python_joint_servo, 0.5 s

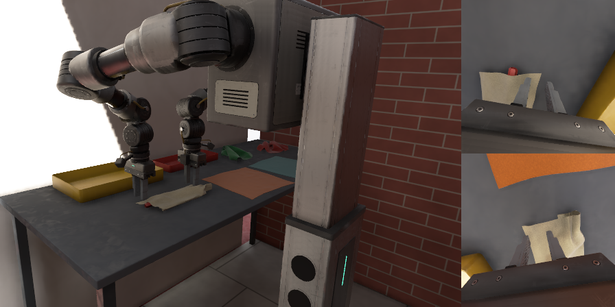R joints 79 10 -116 91 -62 -11 80, 468 -97 28, 0 0 -100, -100 0 0, 34. L joints 77 14 -113 87 -64 -11 74, 488 119 29, 0 0 -100, 100 0 0, 30. Torso joints 805. Base. Camera -392 718 448, 62 -75 -25, -76 -64 4
right.servo_j([1.376, 0.178, -2.028, 1.580, -1.081, -0.199, 1.397])
right.gripper.move(0.034)
left.servo_j([1.352, 0.237, -1.967, 1.525, -1.111, -0.193, 1.286])
left.gripper.move(0.030)
torso.move(0.805)
base.move(0.000, 0.000, 0.000)

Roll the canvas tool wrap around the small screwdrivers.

right.servo_j([1.355, 0.173, -2.035, 1.549, -1.065, -0.206, 1.374])
left.servo_j([1.325, 0.236, -1.972, 1.536, -1.101, -0.223, 1.296])
